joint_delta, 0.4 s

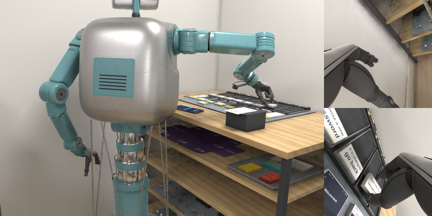R joints 97 79 -117 107 29 -79 75, 426 -579 882, -23 -47 -85, 80 -59 11, 18, tips 15 24 124, 15 69 125, 6 45 64. L joints -41 10 -4 77 17 17 -7, 100 270 532, 14 0 -99, -99 0 -14, 96, tips 15 12 123, 21 -106 124, 4 -106 125. Torso joints 290. Base. Camera -1183 -568 1200, 92 32 -22, 33 -94 1

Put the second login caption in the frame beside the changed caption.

R486503495505473513529485t500505499i500496499m500499502 Lm500500500 B500500500
